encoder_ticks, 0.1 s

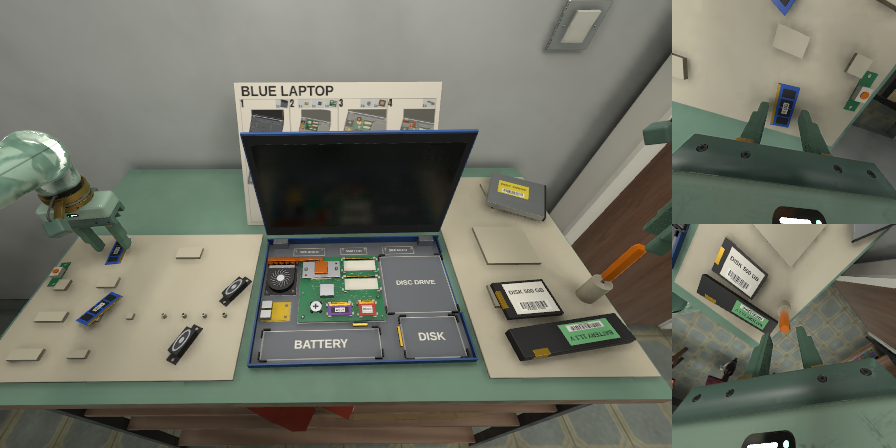R joints 67 78 -48 102 133 -130 11, 423 -473 181, 0 -1 -100, 84 -55 0, 34. L joints 71 54 -67 67 108 -103 -131, 542 457 32, 0 0 -100, -11 99 0, 42. Torso joints 323. Base. Head -1 47. Camera 151 -1 508, 68 -1 -73, -1 -100 0
2809,2941,1505,3203,3562,572,2169,34,2861,2666,1282,2810,3275,878,557,42,323,0,0,2048,2039,2586

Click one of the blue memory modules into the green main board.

2809,2941,1505,3203,3562,572,2169,34,2855,2665,1283,2807,3270,887,550,42,323,0,0,2048,2038,2587
